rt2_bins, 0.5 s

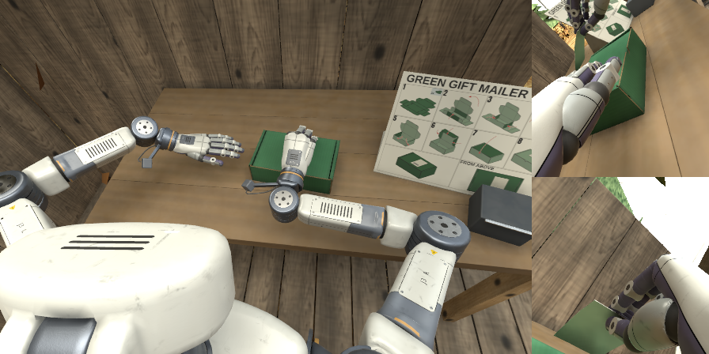R 610 -34 969, 88 -3 -47, 47 -1 88, 0, tips 16 40 124, 21 51 126, 4 52 125, -12 49 121, -27 49 110. L 537 217 877, 8 -33 -94, -22 91 -34, 30, tips 55 -104 74, 27 -144 96, 4 -153 102, -18 -145 97, -40 -123 85. Base. Camera 62 -140 1533, 56 23 -80, 25 -96 -10

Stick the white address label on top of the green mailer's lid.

0 115 129 89 128 128 128 255 128 128 128 128 128 128 128 128 128 128 128 128 128 128 128 196 90 126 131 129 98 177 128 128 128 128 129 128 128 128 128 128 128 128 128 128 128 128 128 128
